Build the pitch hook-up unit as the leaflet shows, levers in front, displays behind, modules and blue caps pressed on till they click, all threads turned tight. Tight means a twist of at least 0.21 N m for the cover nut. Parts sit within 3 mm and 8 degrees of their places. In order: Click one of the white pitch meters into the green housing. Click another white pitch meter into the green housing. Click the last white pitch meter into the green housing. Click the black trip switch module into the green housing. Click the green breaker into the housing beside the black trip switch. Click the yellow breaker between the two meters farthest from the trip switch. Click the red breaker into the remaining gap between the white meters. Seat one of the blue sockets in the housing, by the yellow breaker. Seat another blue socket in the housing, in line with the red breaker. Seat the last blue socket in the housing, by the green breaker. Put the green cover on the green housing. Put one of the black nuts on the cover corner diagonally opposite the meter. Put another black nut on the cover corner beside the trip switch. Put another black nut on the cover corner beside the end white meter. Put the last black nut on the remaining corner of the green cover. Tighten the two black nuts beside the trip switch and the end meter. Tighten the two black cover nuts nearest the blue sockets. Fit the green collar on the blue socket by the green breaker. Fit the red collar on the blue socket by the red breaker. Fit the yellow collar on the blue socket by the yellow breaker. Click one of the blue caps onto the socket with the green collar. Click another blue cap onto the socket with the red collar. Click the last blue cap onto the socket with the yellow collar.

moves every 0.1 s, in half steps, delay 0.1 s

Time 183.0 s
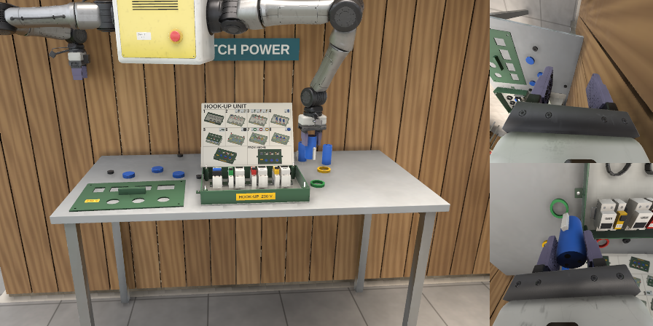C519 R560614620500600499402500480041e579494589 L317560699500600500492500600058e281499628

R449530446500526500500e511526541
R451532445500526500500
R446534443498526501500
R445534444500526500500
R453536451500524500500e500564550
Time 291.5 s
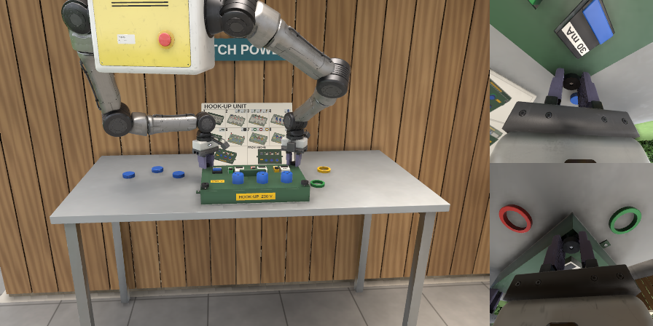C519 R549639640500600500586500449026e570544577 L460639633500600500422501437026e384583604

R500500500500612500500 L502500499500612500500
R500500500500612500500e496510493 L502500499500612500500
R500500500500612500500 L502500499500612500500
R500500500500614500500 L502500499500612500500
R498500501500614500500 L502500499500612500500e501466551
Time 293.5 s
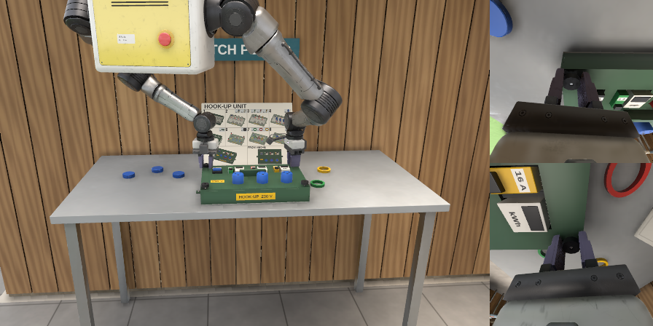C519 R548639639500600500496500600026e557564564 L460639633500600500595500470026e394547647

R501500502500600500500 L503500500500602500500
R501500502500580500500 L503500500500580500500
R501500502500552500500 L503500500502550499500
L503500500502522499500
hold
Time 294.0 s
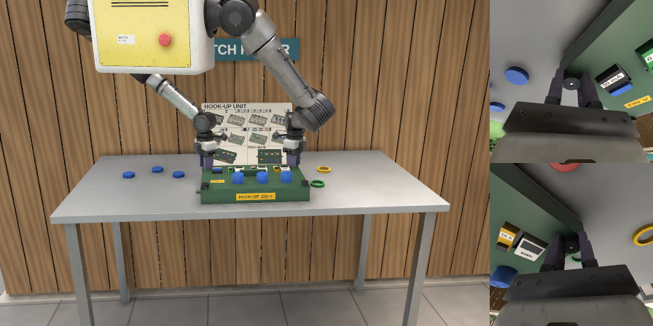C519 R548639640500600500560500580026e553568562 L459639633500600500555500417026e398542649

R501500502500500500500
L503500500500500500500
hold
hold
R501500502500500500512 L503500500500500500512
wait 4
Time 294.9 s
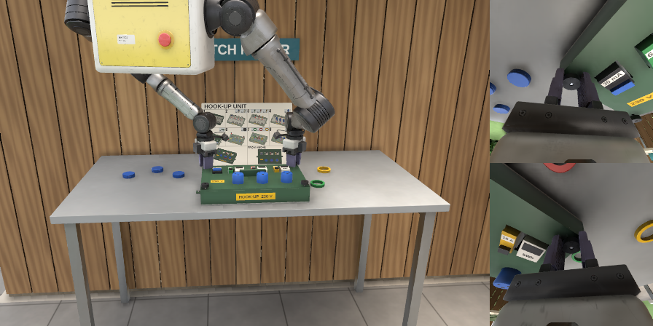C519 R548639640500600500562500579032e553568562 L460639633500600500553500415029e398542649

hold
R499500498500488500500 L499500498500488500500
R499500498500466500500 L500500500500466500500
R500500500500438500500e519480507 L500500500500438500500
R500500500500410500500 L498500501500412500500
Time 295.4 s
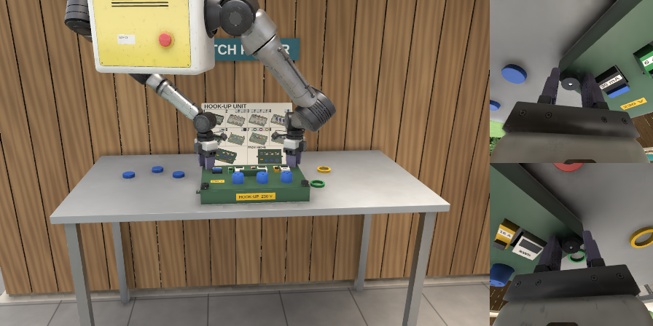C519 R548639640500600500549500587038e554567562 L460639633500600500566500424038e397543648

R503500500500394500500 L498500501500394500500e478528487
R500500500500388500500 L498502501501388502500
R500500500500388500500 L500500500501388502500
R500500500500388500500 L500500500500386500500
R500500500498388501500 L500500500500386500500
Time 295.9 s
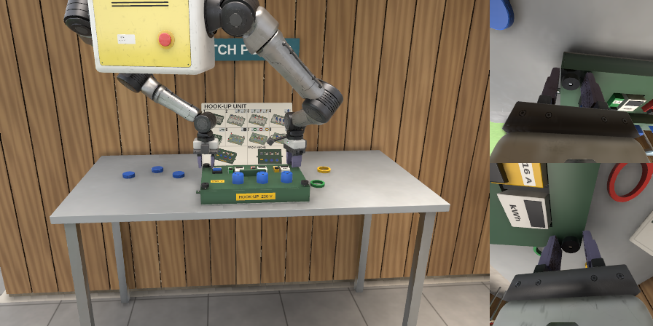C519 R549639640501600500457500590038e560561565 L460639633499600500600501509038e391550645

R500500500498386501500 L500502500500388500500
R500500500501388502500e519474516 L500500500500388500500e481532474
R500500500501388502500 L500500500500388500500
R502500499500386500500 L500500500500386500500
R500500500500386500500 L500502500500386500500
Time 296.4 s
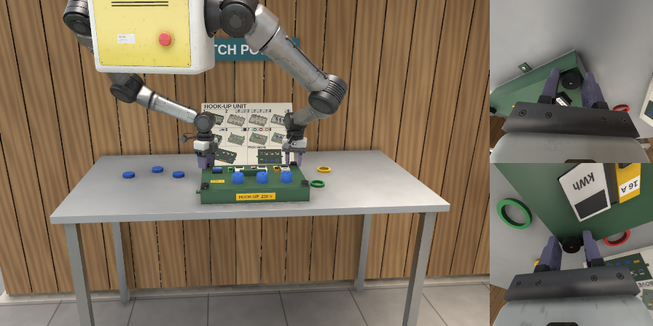C519 R549639640500600500401500512038e564555569 L460639633500600499545501589038e386559638

R499500498500388500500 L499500498501388502500
R500500500500388500500 L500500500501388502500e489532465
R501500502500388500500 L502500499500388500500
R500500500500386500500 L500500500500388500500
R500498500500388500500 L500502500500388500500
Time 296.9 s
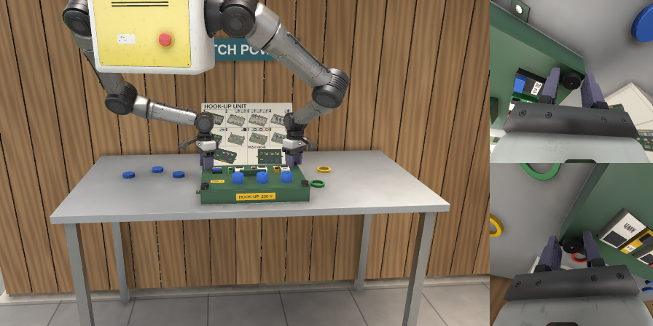C519 R549640640500600500437500422038e567551572 L460639633500600499448501586038e382569628

R500500500500388500500 L500502500501388502500e497532456
R500500500500388500500 L500500500501388502500
R500500500500386500500 L500498500502388499500
R500500500500386500500e506480516 L502500499502388499500e504528449
R500500500500388500500 L500502500500388500500
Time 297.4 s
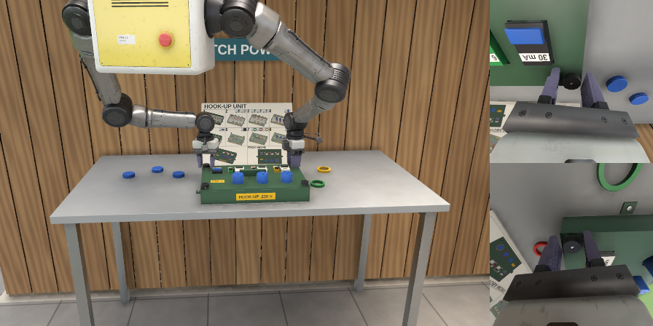C519 R549639640500600500532500405038e569547575 L460639633501600500400501502038e381577616

R501498502500388500500 L501500502500386500500
R500500500500388500500 L500500500500386500500
R499502498500400500500 L500500497501400502500e517518452
R500500500500422500500 L499502498501422502500
R500498500500450500462 L500500503501452502462
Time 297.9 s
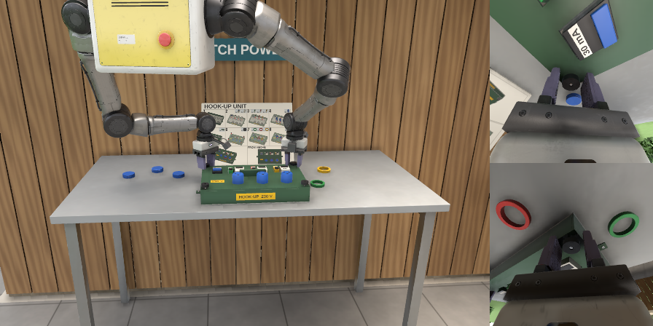C519 R548640639500600500596500471038e570543579 L460639633500600500440500420038e385584602

R500500500500476500500 L500500500500478500500
hold
hold
L498500501
hold
